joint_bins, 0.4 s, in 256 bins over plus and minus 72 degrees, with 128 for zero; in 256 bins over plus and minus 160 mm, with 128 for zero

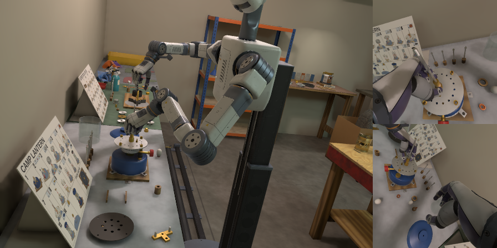R joints 47 81 -51 125 85 -54 -4, 444 -274 1133, 0 0 -100, 71 71 0, 27, tips 15 18 124, 15 76 125, 6 44 75, -10 40 67, -21 39 60. L joints 35 24 -66 117 6 -88 96, 475 5 1003, 10 -34 -94, -95 -32 1, 13, tips 15 -27 125, 15 -66 125, 6 -44 74, -10 -41 66, -21 -39 60. Torso joints 863. Base. Camera 513 1325 1538, -19 -92 -33, -98 14 15

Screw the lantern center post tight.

128 128 128 128 128 128 128 73 128 128 128 128 128 128 128 128 128 128 128 128 128 128 128 128 128 128 128 128 128 128 3 128 121 128 129 135 128 128 128 128 128 128 128 128 128 128 128 128 128 128
